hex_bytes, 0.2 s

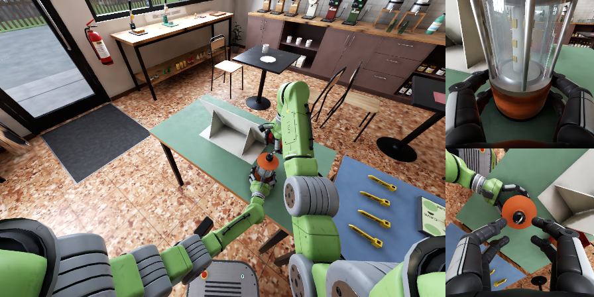R 222 525 452, 0 100 0, -20 0 98, 40, tips 18 -28 147, 18 28 147, -18 28 146, -18 -28 147. L 220 742 451, 34 21 91, 94 0 -35, 85, tips 19 52 147, 18 -49 147, -18 -50 147, -18 52 147. Base. Camera 772, 0 76 65, 100 0 0

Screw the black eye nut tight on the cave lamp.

8088077F580080080071480077A80180088A8018008928058007768018008008008008008005037FF80D8008007DF7F48007F17F380080F7F3800800800
